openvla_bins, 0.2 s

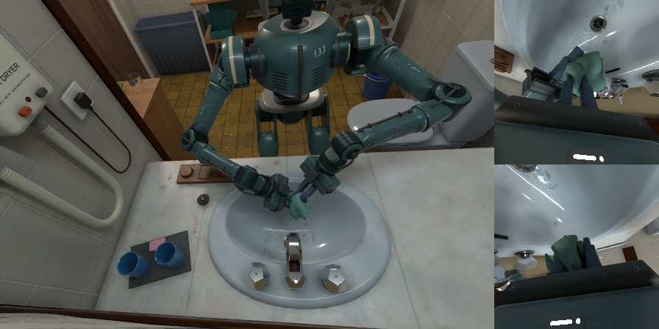R 172 130 768, 84 44 33, 25 -84 48, 26. L 168 96 725, -44 70 56, 45 71 -53, 14. Base. Camera 787, -15 -56 -81

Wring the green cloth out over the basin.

128 128 128 128 128 128 39 128 128 128 93 186 176 16 128 128 128
